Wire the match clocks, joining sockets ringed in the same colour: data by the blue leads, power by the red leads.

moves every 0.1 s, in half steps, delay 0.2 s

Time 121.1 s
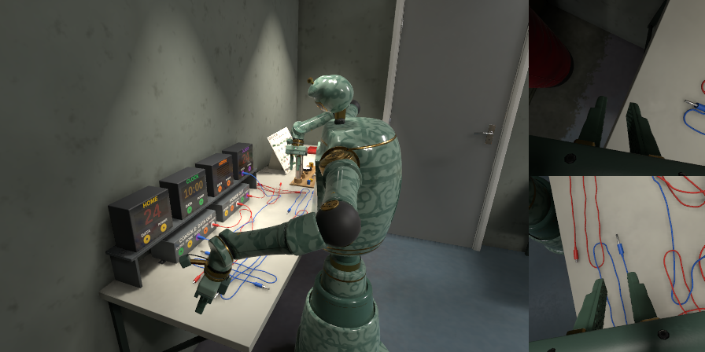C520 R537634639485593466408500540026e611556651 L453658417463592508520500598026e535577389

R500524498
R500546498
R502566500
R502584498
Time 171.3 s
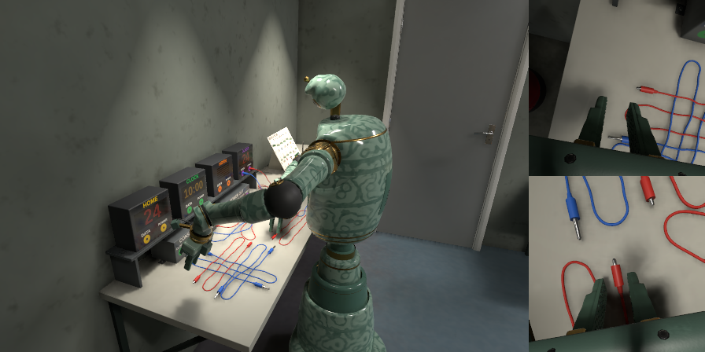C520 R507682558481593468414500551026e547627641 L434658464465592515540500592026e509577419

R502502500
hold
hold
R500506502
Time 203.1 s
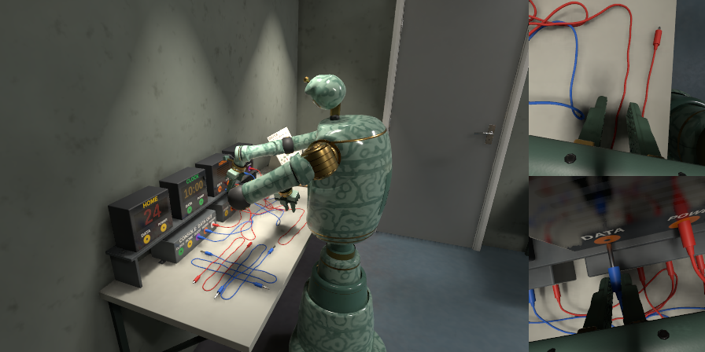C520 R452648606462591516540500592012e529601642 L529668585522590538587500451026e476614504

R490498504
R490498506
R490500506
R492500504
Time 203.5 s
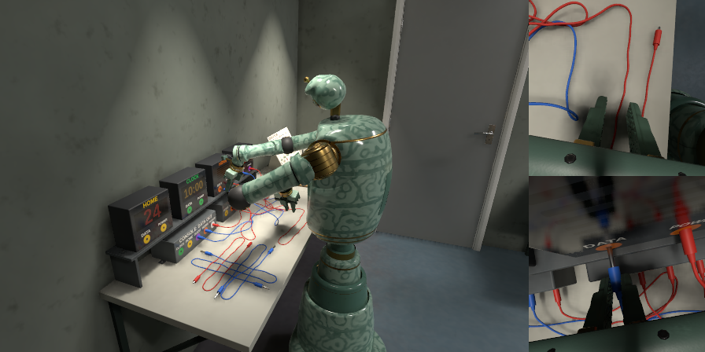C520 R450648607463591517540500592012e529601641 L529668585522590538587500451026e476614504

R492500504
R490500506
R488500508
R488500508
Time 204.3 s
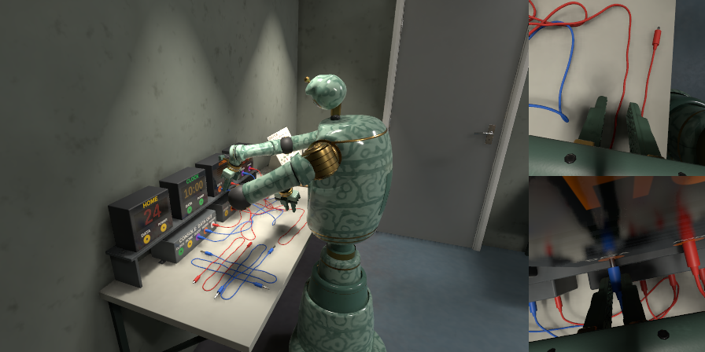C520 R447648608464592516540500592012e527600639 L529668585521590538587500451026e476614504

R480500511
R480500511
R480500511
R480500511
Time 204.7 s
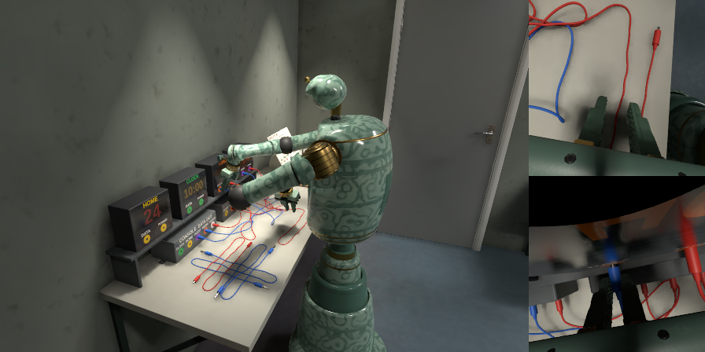C520 R445648609464592516540500592012e526600638 L529668585521590538587500451026e476614504

R480500511
R478500513
R480500511
R486500510
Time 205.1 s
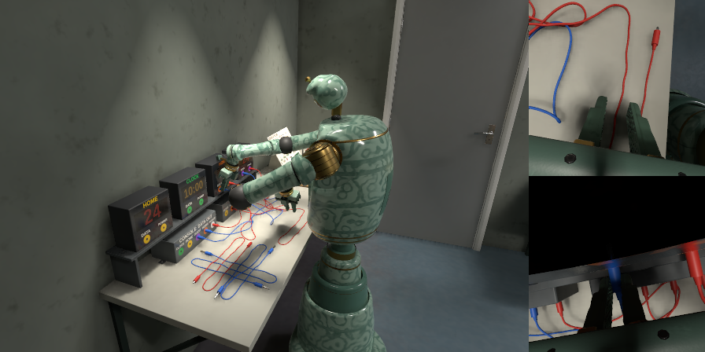C520 R444648610465592516540500592012e526600637 L530668585521590538587500451026e476614504

R490500508
R494498506
R496498504
R500498502
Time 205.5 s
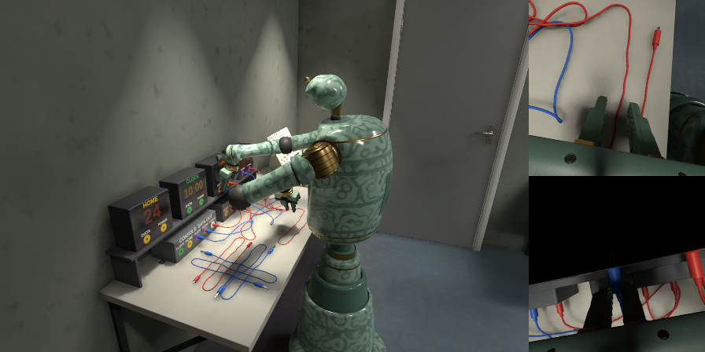C520 R444648610465592516540500592012e526600637 L529668585521590538587500451026e476614504

R504498500
R506498498
hold
R506498498
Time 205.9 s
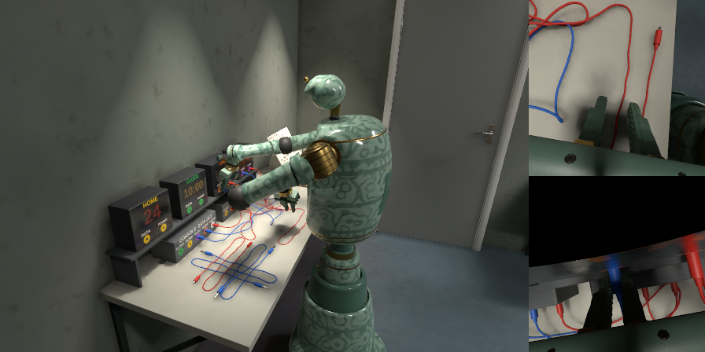C520 R444648610463592516540500592012e526600638 L528668585522590538587500451026e476614504

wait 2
R504498500500500500514
R500498500 L502498500
hold
R502496498
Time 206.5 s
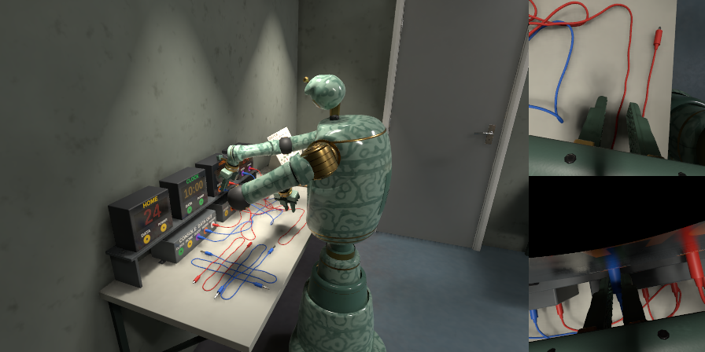C520 R444648610463591516540500592014e527600638 L529668585522590538587500451026e476614504

R508486496
R514476494
R526466495
R538462497
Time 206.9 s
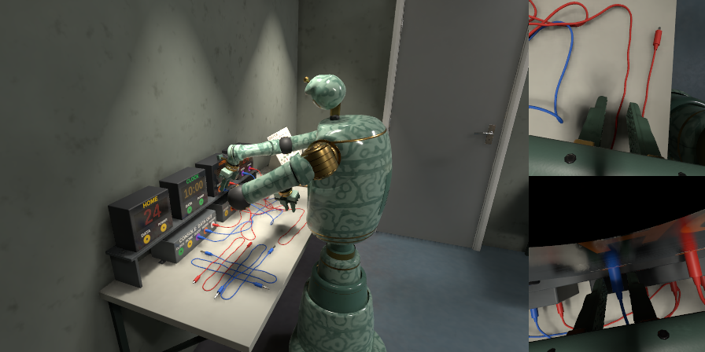C520 R444647610463591516540500592026e527600639 L529668585522590538587500451026e476613504

R556466501
R572474508500500500500
R588486516
R597494521
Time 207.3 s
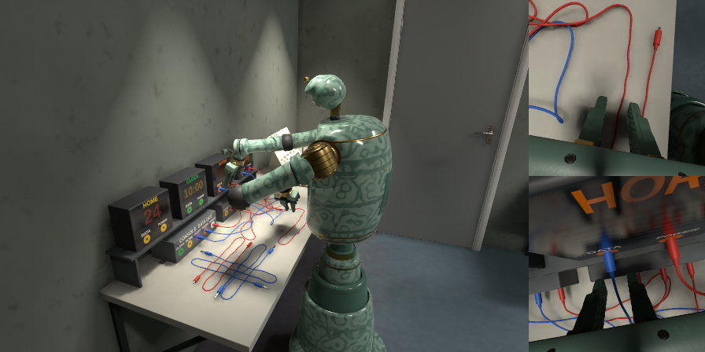C520 R452640609462591516540500592026e530597645 L529668585522590538587500451026e476613504

R603500523
R603502523
R603500523
R601500523
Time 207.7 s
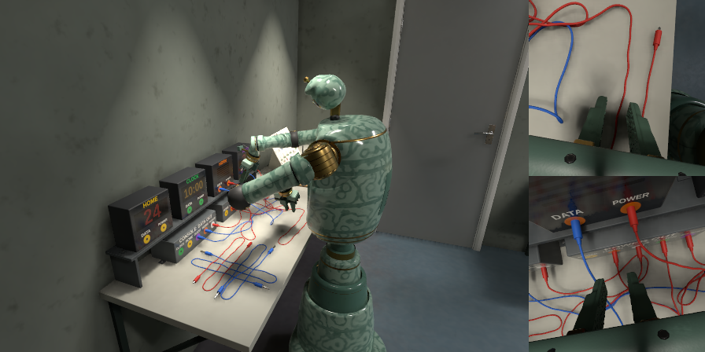C520 R472638613462591516540500592026e541596658 L529668585522590538587500451026e476614504

R593500520
R580500518
R558500512
R536502507
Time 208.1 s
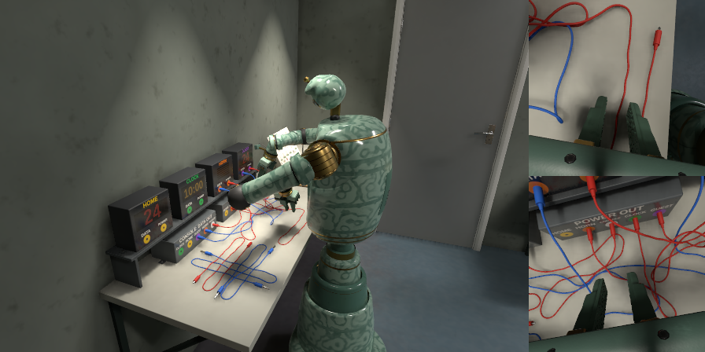C520 R490638617462591516540500592026e555594668 L529668585522590538587500451026e476614504

R518502502
hold
hold
hold
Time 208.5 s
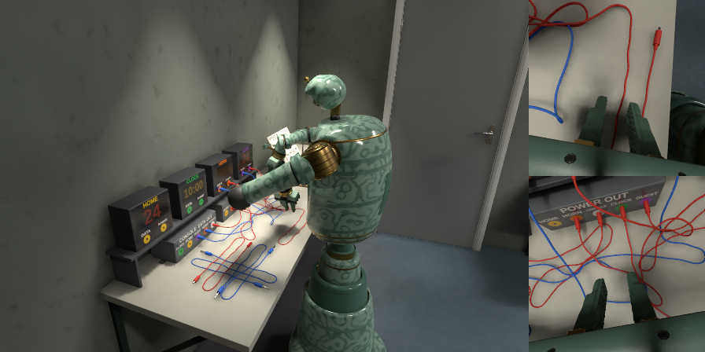C520 R501638620462591516540500592026e561594671 L529668585522590538587500451026e476613504

B498498500
B492492500
B484484500
B478477499
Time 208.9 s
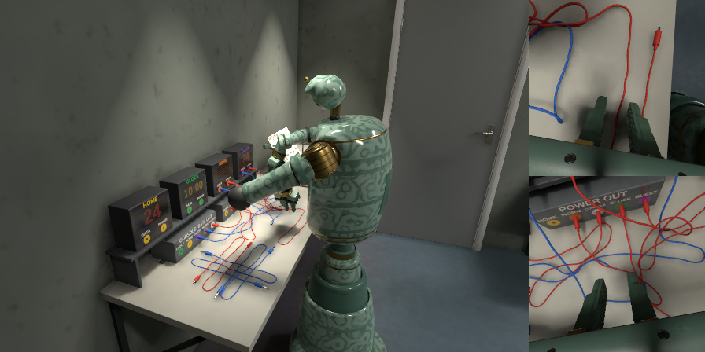C520 R502638620463591516540500592026e562594671 L529668585522590538587500451026e476613504

B474474499
B473473500
B475475500
B480480499
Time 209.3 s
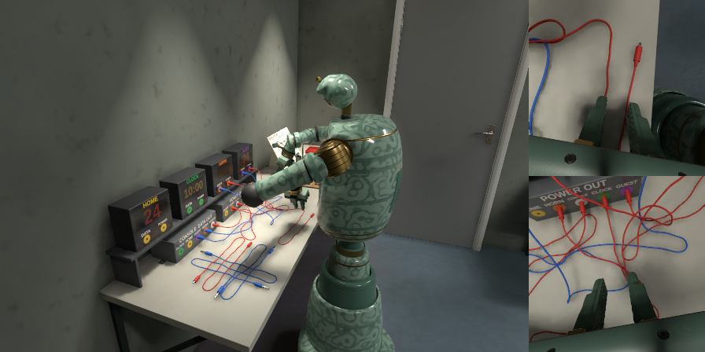C520 R513638625463591516540500592026e573593676 L541668590522590538587500451026e487613509

B488488499
hold
hold
hold
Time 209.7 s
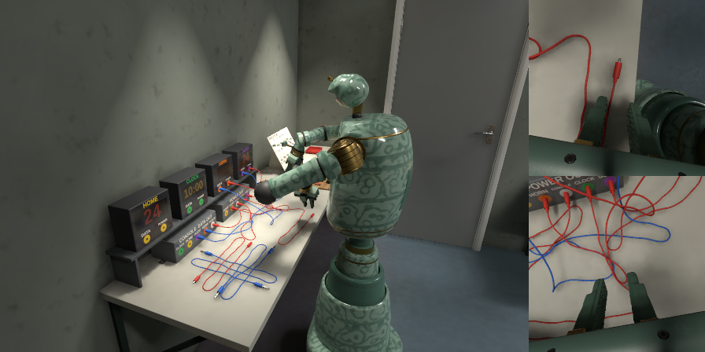C520 R526638630462591516540500592026e585594681 L553668595521590538587500451026e499613514

hold
hold
hold
hold
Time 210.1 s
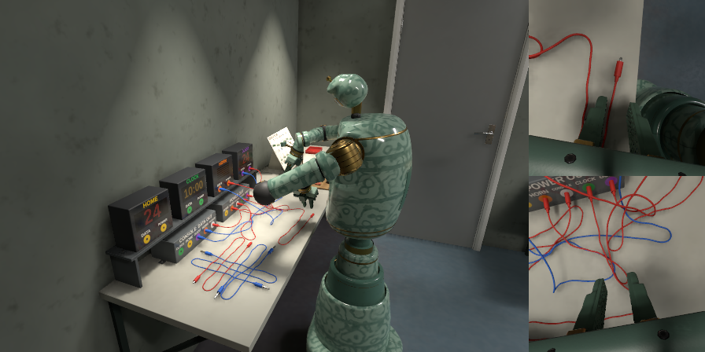C520 R525638629463591517540500592026e585594681 L552668594522590538587500451026e498613514

L504506508
L512516518
L519530531
L523540543
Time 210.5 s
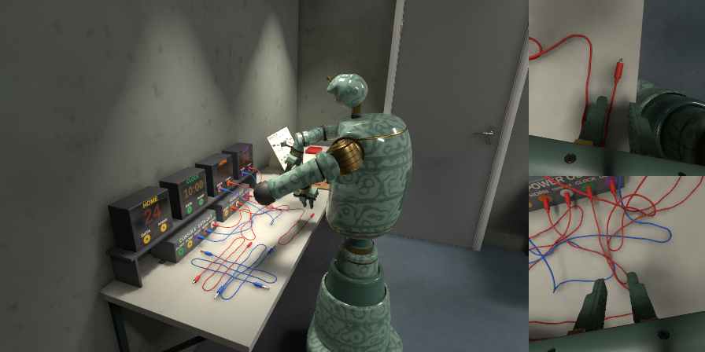C520 R525638629463591517540500592026e585593681 L552669596522590538587500451026e499614514

L525546547
L525548545
L517546532
L510542518500498500500
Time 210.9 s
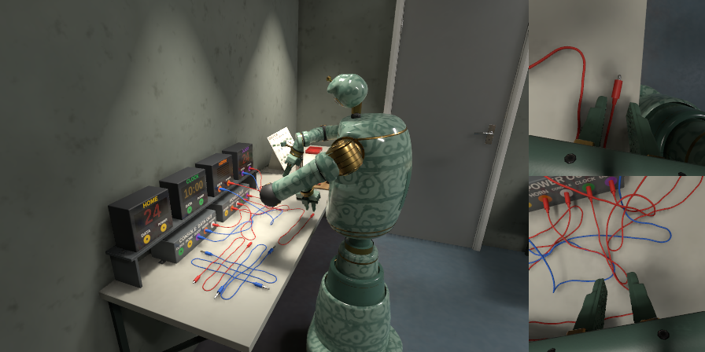C520 R525638629463591517540500592026e585593681 L556676603522590538587500450026e504619522

L504530508
L502518502
L502508500
hold
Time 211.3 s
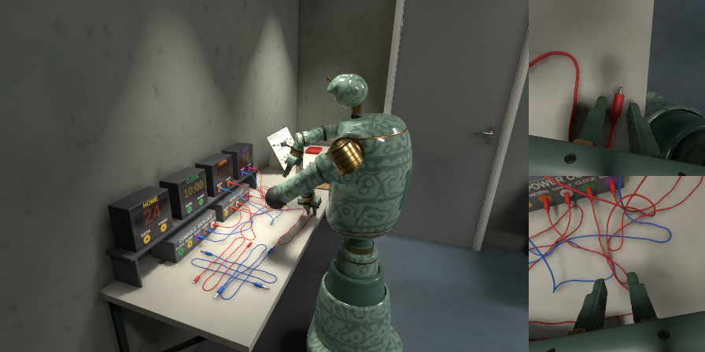C520 R525638629463591517540500592026e585593681 L559686608522590538587500451026e510624526

hold
L500506498
L500512498
L502510498
hold
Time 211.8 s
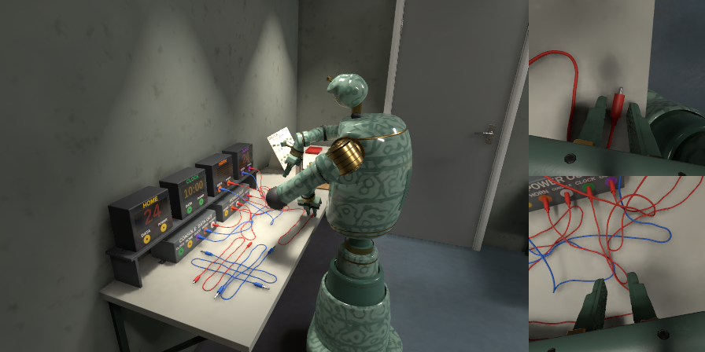C520 R525638629463591517540500592026e585593681 L559687608522590538587500451026e510625526

hold
hold
L502502498500500500474
hold
hold
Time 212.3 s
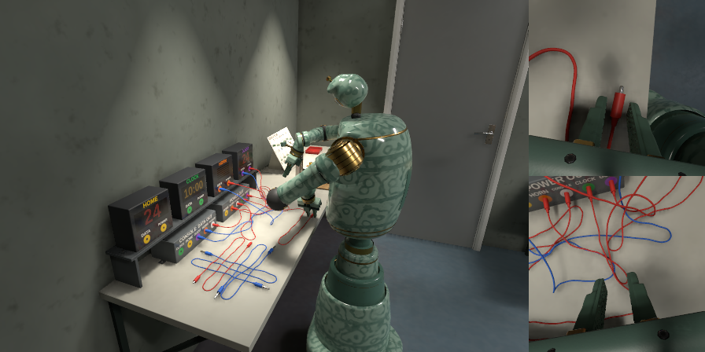C520 R525638629463591517540500592026e585594681 L559688608521590538587500451026e511625525

hold
L500498500
L500490500
L498476498
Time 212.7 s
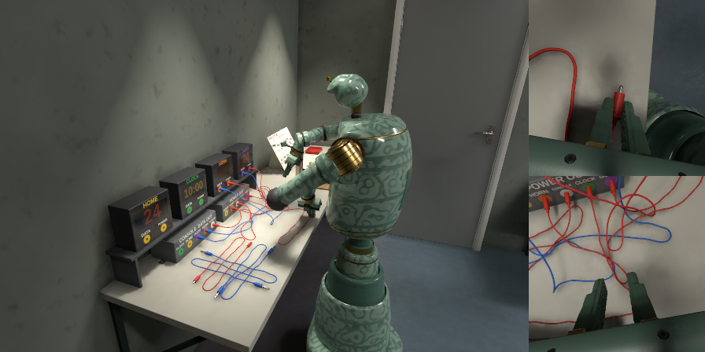C520 R525638629463591517540500592026e585594681 L559688608521590538587500451011e511626525

L492464496500496500500
L478454493500490500500
L460446487500484500500
L441442480498478500500
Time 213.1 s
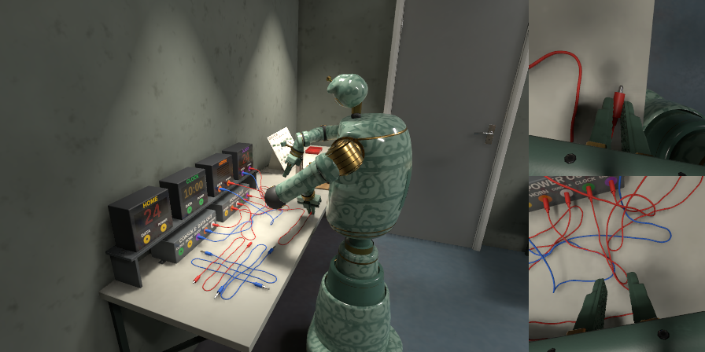C520 R525638629463591517540500592026e585594681 L558682607521590539588500453011e509624525

L423444476498472500500
L415448474500466500500
L413450474500464500500
L411454472500464500500
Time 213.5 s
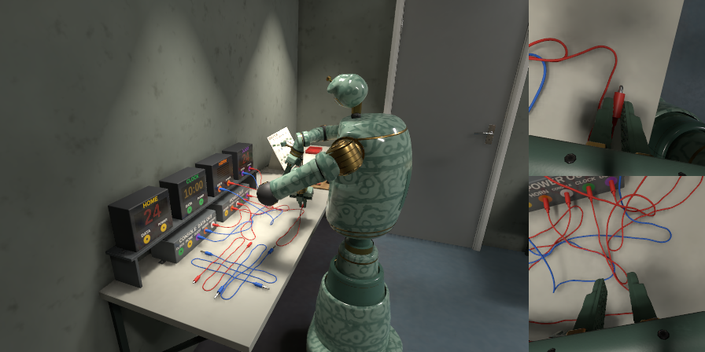C520 R525638629463591516540500592026e585594681 L544670603513590541595500470011e501617519

L411462470500466500500
L411470468500464502500
L411476468500464502500
L413482468500464500500
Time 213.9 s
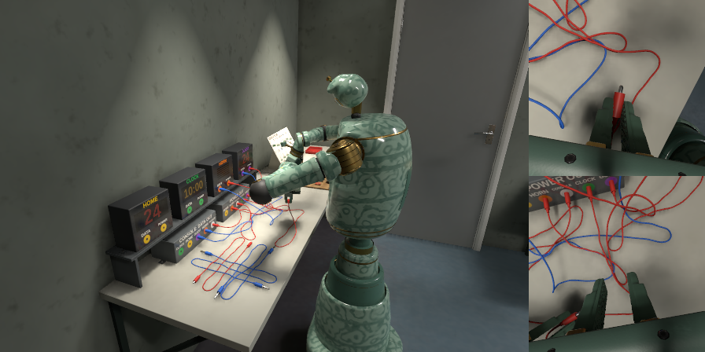C520 R525638629463591516540500592026e585594681 L524661596502590544600500496011e495609507

L413482468500462500500
L413484468500462500500
L411484468500464500500
L411484466498464502500
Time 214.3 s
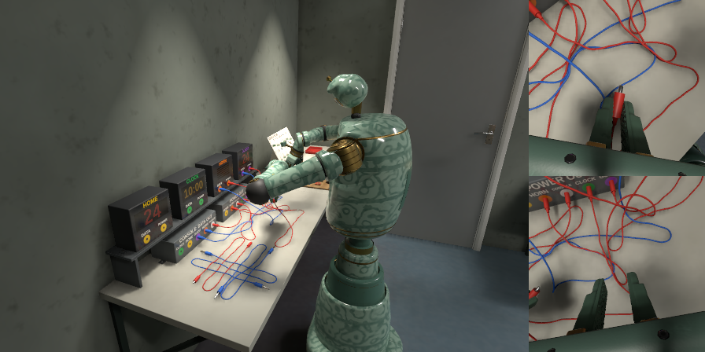C520 R525638629463591516540500592026e585594681 L505657589490590543597500524011e493605497

L413484466498462502500
L413484466500462500500
L413482466500464500500
L411482466500464502500
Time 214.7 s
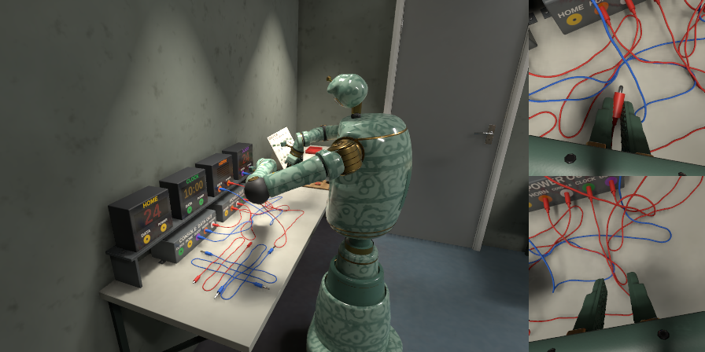C520 R525638629463591517540500592026e585594681 L486654582479590538587500550011e492601489

L411482468500462502500
L409478468500462500500
L409476468500464500500
L409478470500464502500
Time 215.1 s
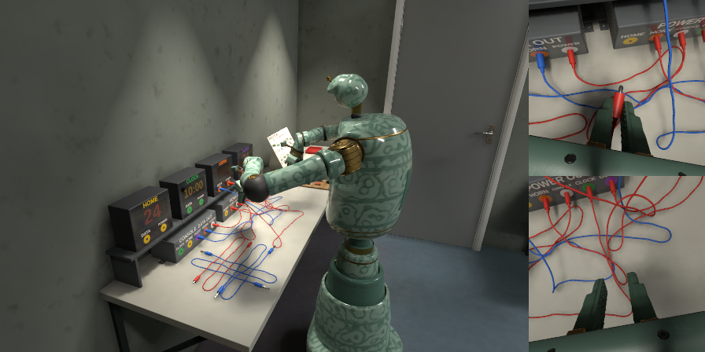C520 R525638629463591517540500592026e585594681 L467650574469590530570500572012e492597485

L409478472500464502500
L413482480500470502500
L420492492500478502500
L434504502500486502500
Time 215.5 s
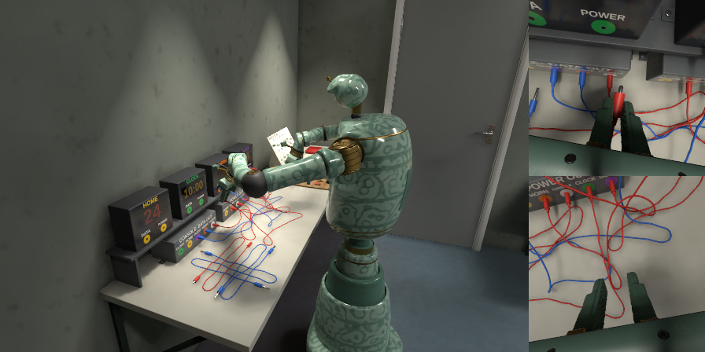C520 R525638629463591517540500592026e585593681 L447646568462590521549500587012e491594486

L450514509500492500500
L468518511
L484516508
L496510504
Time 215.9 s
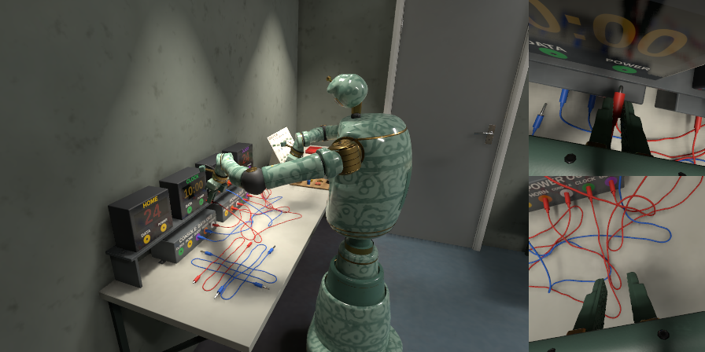C520 R525638629463591517540500592026e585593681 L434647568461590517540500592012e490593493

L500504502
hold
hold
hold
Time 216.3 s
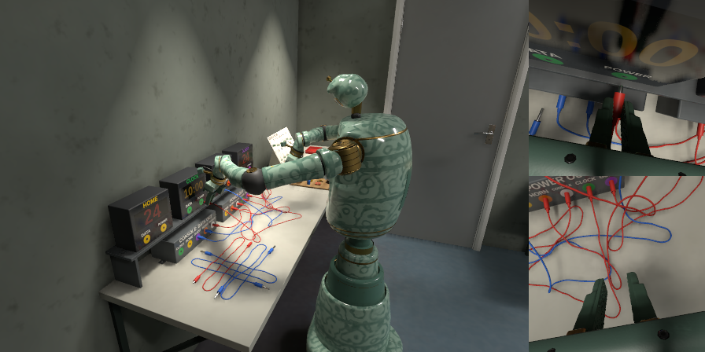C520 R525638629463591517540500592026e585593681 L432649569460590517540500592012e490595496

hold
L500498500502500502500
L498498502504500510500
L496498502508500516500
L494500502506500512500
L492500504
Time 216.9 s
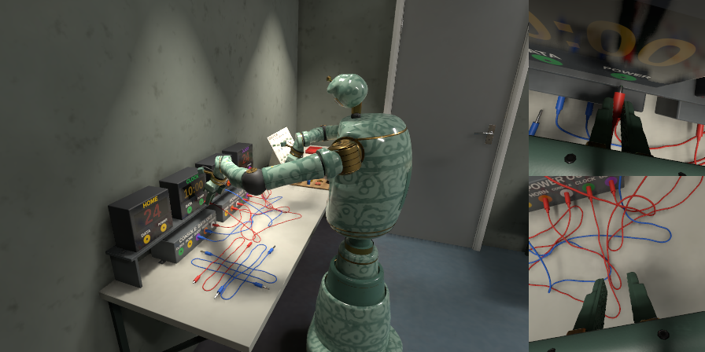C520 R525638629463591517540500592026e585593681 L432649569458589518540500592012e490595495

L492498506
L492498506
L490498504
L490498504
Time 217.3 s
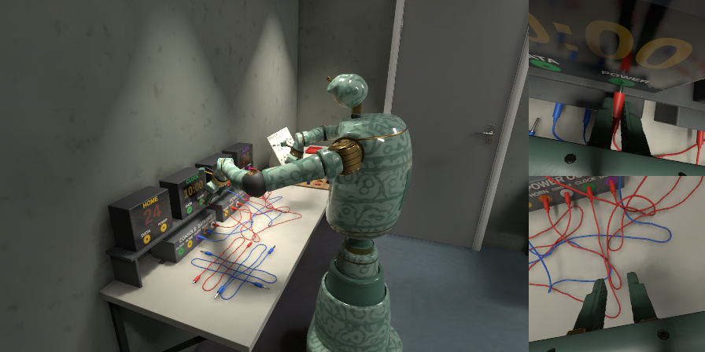C520 R525638629463591517540500592026e585594681 L430650570453586521540500592012e490596494

L488496504
L486496506
L482496508
L478494507
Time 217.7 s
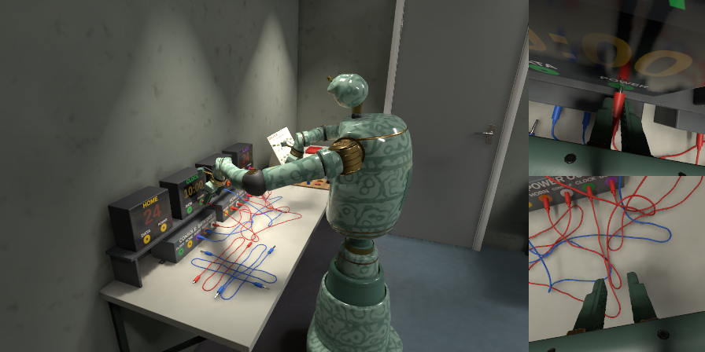C520 R525638629463591517540500592026e585594680 L429650570454587520540500592012e490596496

L482494508
L480494507
L478494509e500494510
L476494509e498492510
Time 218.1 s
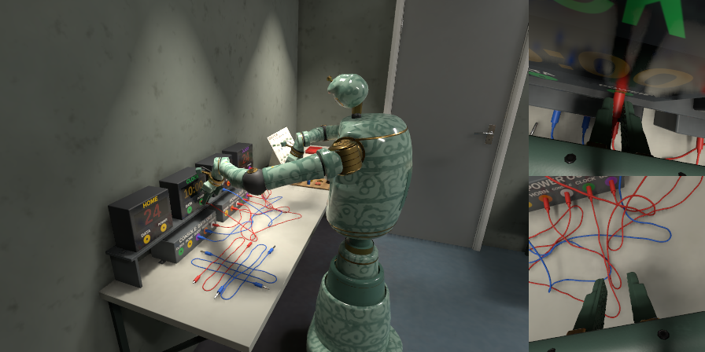C520 R525638629463591517540500592026e585593681 L428650571455587520540500592012e490596498

L478494509
L482496506
L486496506
L490496504
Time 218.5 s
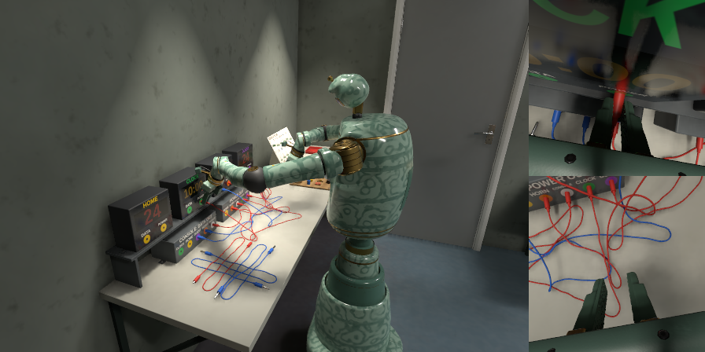C520 R525638629462591517540500592026e585594680 L428650571456588519540500592012e490595500

L494496502
L496496502
L500496500
L504496500
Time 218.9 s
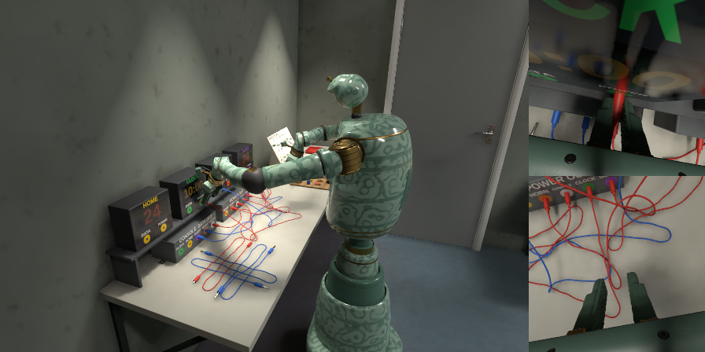C520 R525638629463591517540500592026e585594681 L428650571455587520540500592012e490595498

hold
hold
hold
L502498500500500500515
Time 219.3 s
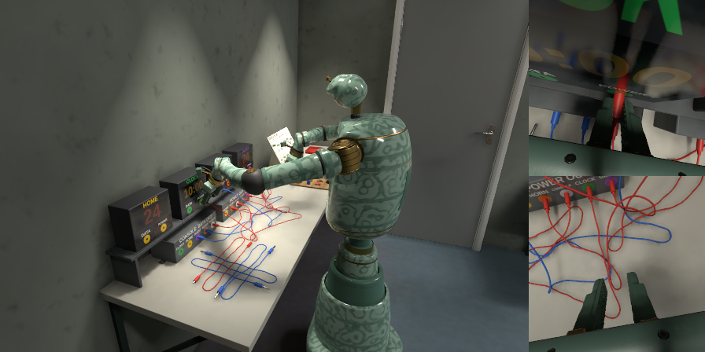C520 R524638629463591517540500592026e585593681 L428650571453586520540500592012e490595497

L500498500
hold
L502496498
L508486496
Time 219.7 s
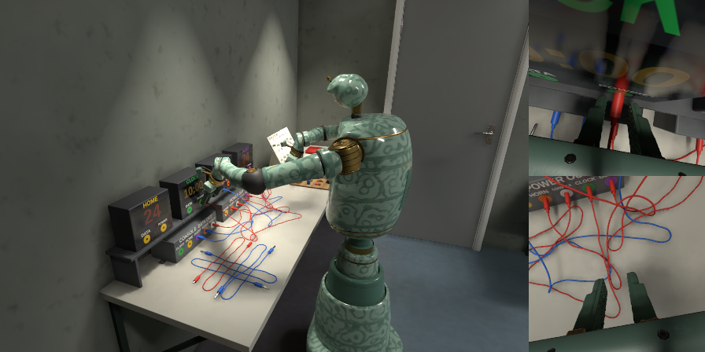C520 R525638629463591517540500592026e585593681 L428650571453586520540500592027e490595497

L514474492
L524466485500506500500
L535466479500514498500
L541480471498526498500
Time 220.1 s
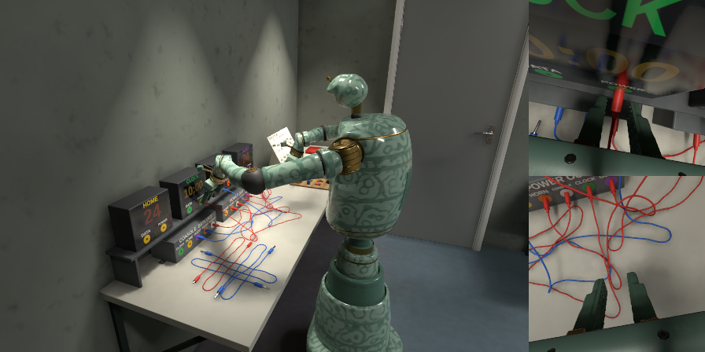C520 R525638629463591516540500592026e585594681 L430646570453586521540500592027e490594495

L549496463498538496500
L555512455496550496500
L557522452496556496500
L559528450496558494500
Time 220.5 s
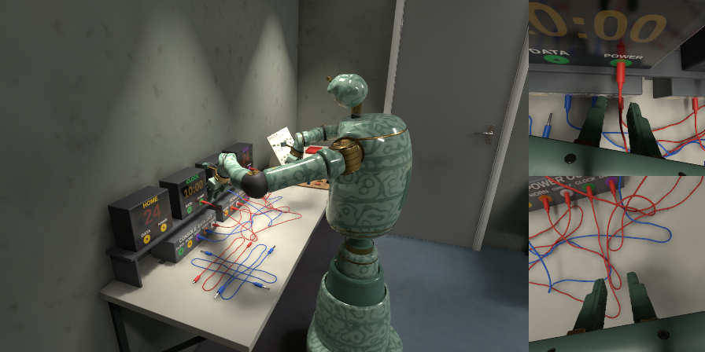C520 R525638629463591516540500592026e585594681 L437643564459587528556500583027e491593483

L559530448494560496500
L559534448494562496500
L559540448494562496500
L559544448494560498500
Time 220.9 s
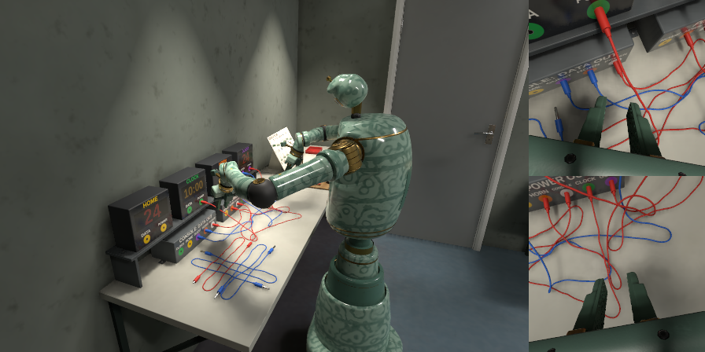C520 R525638629463591516540500592026e585594681 L451649553478589539588501548027e496594468

L559546448496560498500
L559546448494558498500
L557544450494558500500
L553540453494554500500
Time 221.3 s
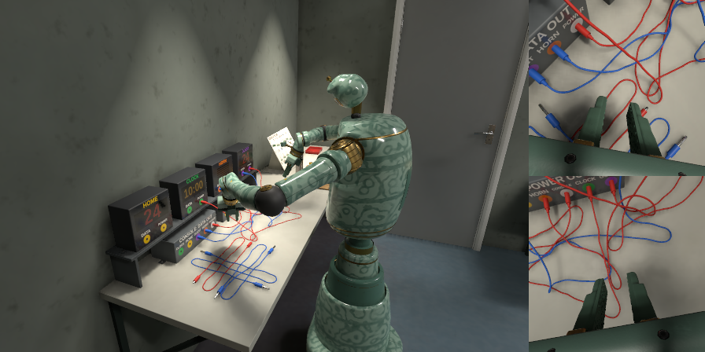C520 R525638629463591516540500592026e585594681 L464658541498591542600500505027e502596458

L545534459496546500500
L531526471498532500500
L520516483498520500500
L510506492498510500500
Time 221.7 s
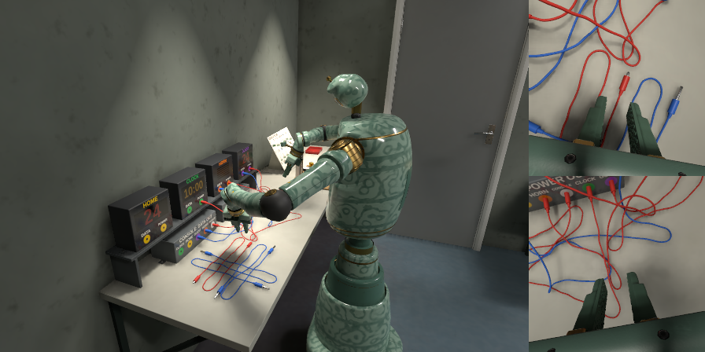C520 R525638629463591517540500592026e585594681 L474666532512592537595500469027e506598453

hold
hold
L502508506e494498506
L504518512500502500500
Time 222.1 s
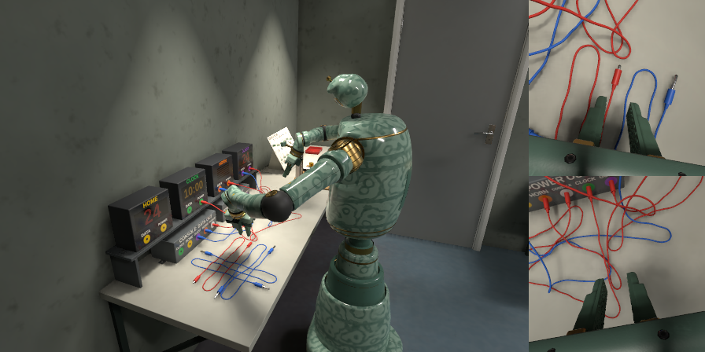C520 R525638629463591517540500592026e585594681 L476668531514593535593500463027e507598453

L507530524500504500500
L511542532500506502500
L513548534
L511550530500504500500
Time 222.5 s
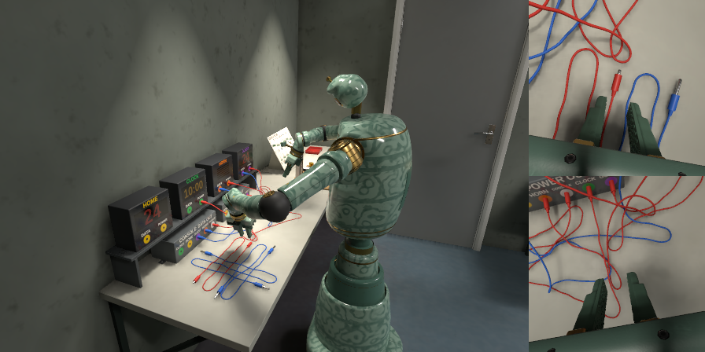C520 R525638629463591517540500592026e585594681 L477673534515593535592500461027e505600455

L507546520
L504538512
L502526504500500502500
L502514500
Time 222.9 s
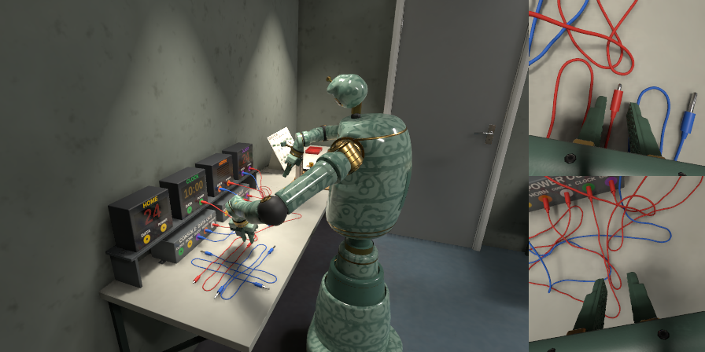C520 R525638629463591517540500592026e585594681 L479683540516593534591499459027e504606462

L500506498
L500502500
hold
hold
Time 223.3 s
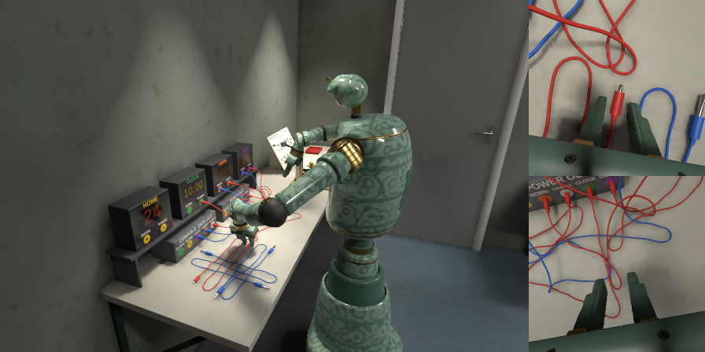C520 R525638629463591517540500592026e585594681 L479686540515593534591500459027e504608463

L502506500
L502512500
L502510500
hold
hold
